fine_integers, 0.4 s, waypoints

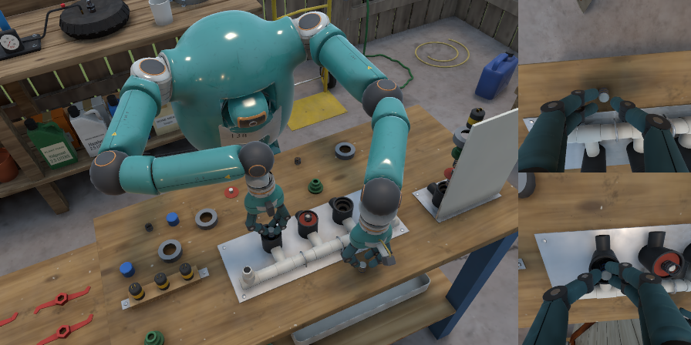R 484 -88 929, 3 4 -100, 0 100 4, 6, tips 0 -12 145, 12 9 146, -12 13 147. L 636 81 894, -1 -3 -100, -12 -99 3, 17, tips 0 17 145, 12 -17 146, -12 -17 146. Base. Camera 1012 -249 1725, -65 19 -73, 37 93 -9
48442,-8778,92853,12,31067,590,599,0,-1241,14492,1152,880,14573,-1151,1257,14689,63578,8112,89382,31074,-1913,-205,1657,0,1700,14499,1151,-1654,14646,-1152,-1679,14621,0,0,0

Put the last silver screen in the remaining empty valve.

48427,-8763,92206,9,31076,582,0,0,-415,14161,1152,333,14325,-1152,273,14303,63590,8093,88052,31079,-1903,-203,1711,0,1785,14573,1152,-1660,14715,-1151,-1686,14690,2,-23,-1
